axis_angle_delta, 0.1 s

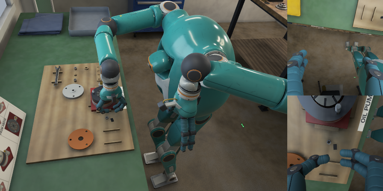R 397 119 73, 0 0 -100, -99 -12 0, 20, tips 0 -20 130, 12 18 131, -12 18 131. L 233 399 265, 1 0 -100, 0 -100 0, 126, tips 0 75 145, 12 -74 147, -12 -74 147. Base. Camera 498 779 822, -25 -67 -69, -96 28 7

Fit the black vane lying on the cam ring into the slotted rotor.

right position: 0.0 0.0 -2.6; rotation: 0.32 -0.16 -0.93 0.1; gripper: 1.8; thumb: 0.0 0.1 -0.1; index: 0.0 -0.2 0.0; middle: 0.0 0.0 -0.1
left position: 0.0 0.0 0.0
base: 0.0 0.0 0.0
